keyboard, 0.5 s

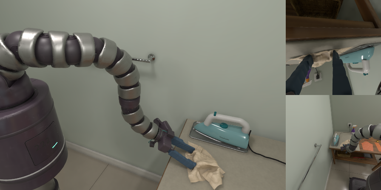R 227 749 696, 85 53 -4, 8 -5 100, 81. Camera 1599, -1 52 86, 100 2 0

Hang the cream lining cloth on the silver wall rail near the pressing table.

> a1 f2 s10 x26
